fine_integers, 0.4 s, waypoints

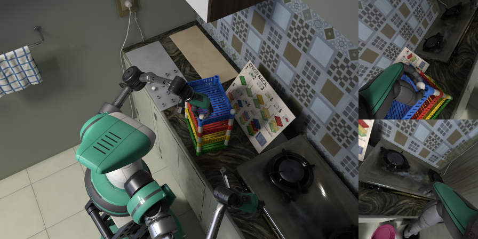R 341 -428 1143, 0 1 -100, 86 -51 0, 96, tips 15 -12 123, 21 106 124, 4 106 125, -13 107 122, -28 104 102. L 435 -23 1229, 2 1 -100, -79 61 -1, 17, tips 15 -33 123, 24 -65 125, 7 -65 124, -10 -43 56, -22 -42 51. Base. Camera -108 -619 2438, 31 44 -84, 80 -60 -1
34085,-42812,114278,-27254,-15553,-120,9600,1495,-1205,12306,2111,10566,12424,395,10634,12532,-1254,10670,12162,-2814,10437,10222,43536,-2268,122927,-13717,28068,15,1701,1523,-3297,12305,2356,-6526,12457,656,-6470,12407,-999,-4323,5560,-2196,-4192,5080,0,0,0

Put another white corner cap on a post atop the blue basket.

34079,-42851,114263,-27253,-15551,-124,9600,1492,-1200,12307,2112,10562,12425,393,10631,12533,-1256,10666,12164,-2815,10434,10224,43481,-2110,121324,-13727,28065,-1,244,1723,-5053,11683,2254,-5570,12152,622,-5668,12093,-1031,-4265,5571,-2141,-4142,5117,-4,-4,-1
